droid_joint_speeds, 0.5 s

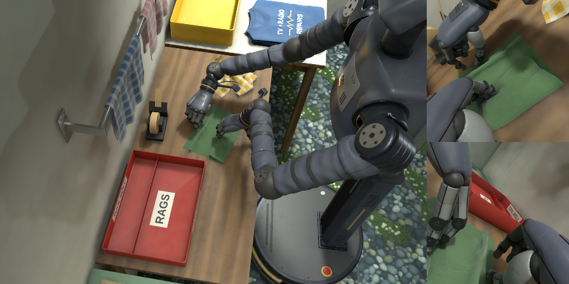R joints 23 23 -27 54 105 -58 -99, 540 -141 802, 16 44 -88, 30 83 47, 8, tips 14 30 124, 15 64 125, 6 44 74, -10 40 66, -22 39 60. L joints 41 2 -92 83 15 -73 76, 389 -118 806, -17 4 -99, -95 25 17, 96, tips 15 12 123, 21 -105 124, 4 -106 125, -12 -107 121, -29 -105 102. Torso joints 825. Base. Camera 427 765 2099, 3 -54 -84, -99 -10 3

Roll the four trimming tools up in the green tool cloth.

[0.01, -0.02, 0.00, -0.05, 0.00, -0.01, -0.03, 0.87, 0.002, 0.000, 0.000, 0.000, 0.000, 0.000, 0.000, 0.000, 0.000, 0.000, 0.000, 0.000, 0.000, 0.000, 0.000, 0.00, 0.00, 0.00, 0.00, 0.00, 0.00, 0.00, 0.00, 0.000, 0.000, 0.000, 0.000, 0.005, 0.001, 0.000, 0.000, 0.000, 0.000, 0.000, 0.000, 0.000, 0.000, 0.000, 0.000, 0.000, 0.000, 0.000]
